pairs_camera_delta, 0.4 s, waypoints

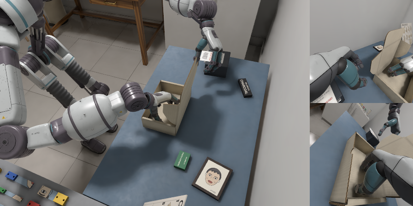R 53 57 1052, 31 72 62, 65 -64 41, 62, tips 21 17 153, 30 99 155, 6 99 155. L 214 -169 1076, -34 85 41, -69 -52 51, 40, tips 22 -28 153, 30 -88 154, 6 -89 155. Base. Camera 881, -8 -63 -78

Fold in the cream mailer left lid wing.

R: position x=+2 y=+13 z=+15 rotation rx=+0.6 ry=+0.0 rz=+0.4 grip=+1 thumb thumb_x=+10 thumb_y=+1 thumb_z=+1 index index_x=+1 index_y=+4 index_z=+0 middle middle_x=+0 middle_y=+0 middle_z=+0 | L: position x=+29 y=+26 z=-18 rotation rx=-3.8 ry=-15.8 rz=-2.9 grip=+1 thumb thumb_x=+0 thumb_y=+0 thumb_z=+0 index index_x=+0 index_y=+0 index_z=+0 middle middle_x=+0 middle_y=+1 middle_z=-1 | base forward=+0 left=+0 turn_left=+0.0
